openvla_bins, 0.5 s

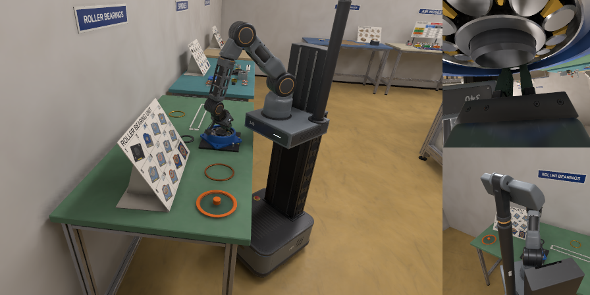R 31 -112 1462, 35 43 83, -81 -32 50, 17. Base. Camera 677, 5 -87 -49

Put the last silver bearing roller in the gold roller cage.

128 128 128 128 128 128 86 128 128 128
